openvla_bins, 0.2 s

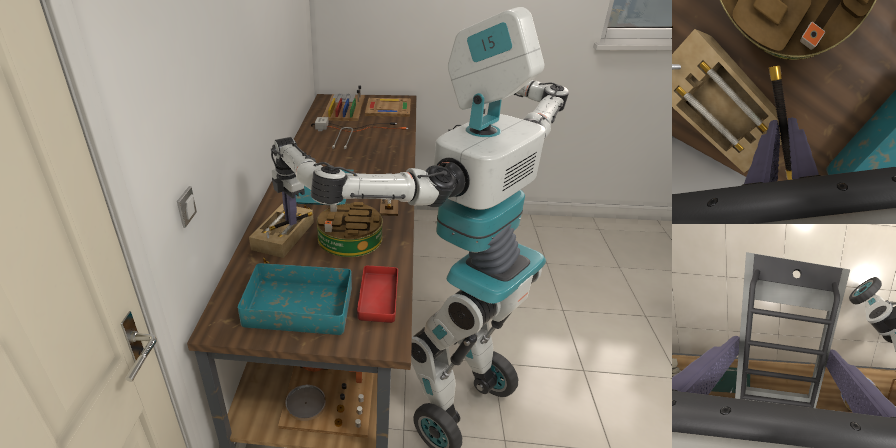R 597 -382 2145, 3 84 54, -21 54 -82, 120. L -150 -15 1667, 2 83 55, 57 44 -69, 13. Base. Camera 1025, -3 -84 -54

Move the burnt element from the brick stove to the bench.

128 128 128 128 128 128 218 145 149 100 129 168 155 16 128 128 128
